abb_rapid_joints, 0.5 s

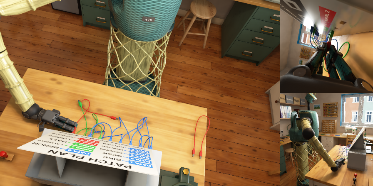R joints 82 65 40 92 -140 63 111, 625 -353 67, 35 94 0, 0 0 -100, 11. Torso joints 790. Base. Camera 1023 -142 1146, -49 11 -86, 1 99 12
MoveAbsJ [81.7,64.6,40.3,91.6,-139.8,63.4,111.0], vmax, fine, tool0;
g_MoveTo 11.0;
Set_torso [789.7];
Set_base [0.0,0.0,0.0];

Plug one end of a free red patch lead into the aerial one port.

MoveAbsJ [81.0,62.3,40.6,88.8,-138.0,64.4,111.3], vmax, fine, tool0;
g_MoveTo 0.4;
Set_base [-0.1,0.0,0.0];
